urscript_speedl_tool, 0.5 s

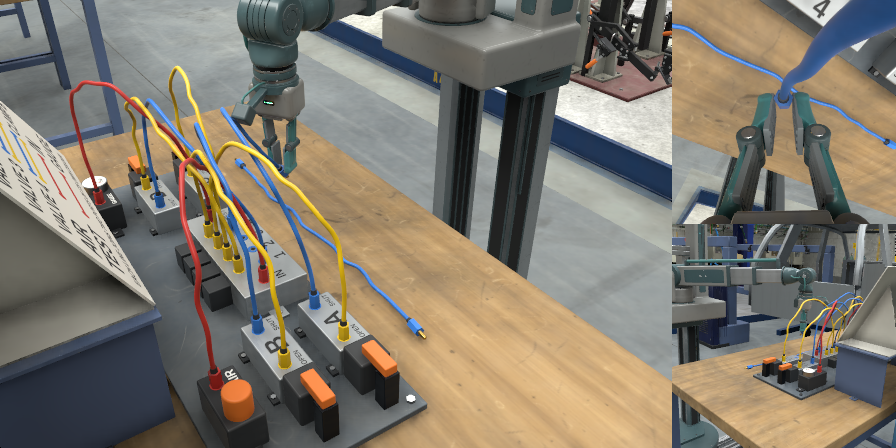R -99 490 923, 0 100 1, -92 0 40, 13. Camera 633, -2 55 83, 100 3 0

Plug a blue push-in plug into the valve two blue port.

speedl(in_tool([0.128, -0.018, 0.052, -0.09, 0.89, 0.29]), a=5)
rq_move(255)
